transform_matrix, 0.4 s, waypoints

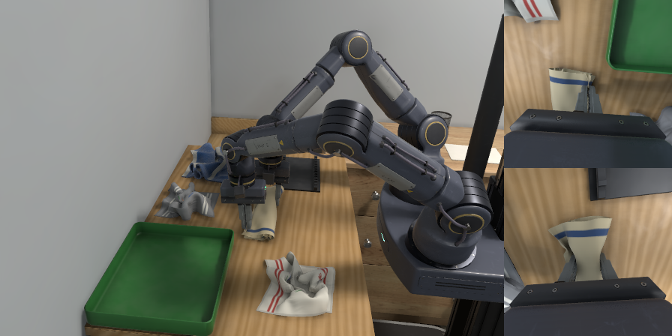R 499 -41 14, 0 0 -100, -100 1 0, 40. L 544 105 28, -10 0 -100, 100 -1 -10, 2. Base. Camera 418 1105 706, 10 -88 -46, -99 -13 2
right matrix: -0.006 -1.000 -0.003 0.499 -1.000 0.006 -0.002 -0.041 0.002 0.003 -1.000 0.014; gripper: 0.040
left matrix: 0.013 0.995 -0.095 0.544 1.000 -0.013 -0.001 0.105 -0.003 -0.095 -0.995 0.028; gripper: 0.002
base: 0.000 0.000 0.000

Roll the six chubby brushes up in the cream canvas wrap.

right matrix: -0.008 -1.000 -0.004 0.500 -1.000 0.008 0.002 -0.042 -0.002 0.004 -1.000 0.014; gripper: 0.038
left matrix: 0.013 0.994 -0.104 0.543 1.000 -0.014 0.000 0.106 -0.001 -0.104 -0.995 0.028; gripper: 0.005
